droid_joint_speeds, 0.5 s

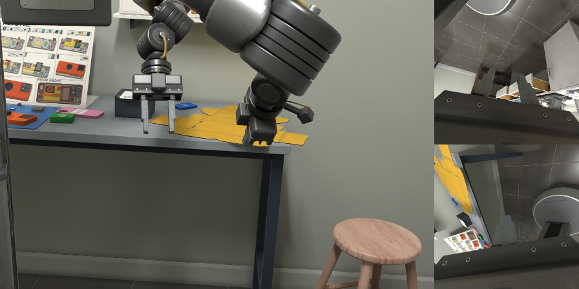R joints 55 44 -83 112 -44 -10 -30, 426 -110 147, 5 64 -76, -14 -75 -64, 0. L joints 58 26 -101 130 -46 -36 73, 258 9 146, -7 -57 -82, 99 -12 0, 45. Torso joints 884. Base. Camera 8 -1132 495, 31 90 -31, 95 -31 5

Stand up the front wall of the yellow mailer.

[0.00, 0.00, 0.00, 0.00, 0.00, 0.00, 0.00, 1.00, 0.00, 0.00, 0.00, 0.00, 0.00, 0.00, 0.00, 0.59, 0.000, 0.202, 0.030, 0.610]
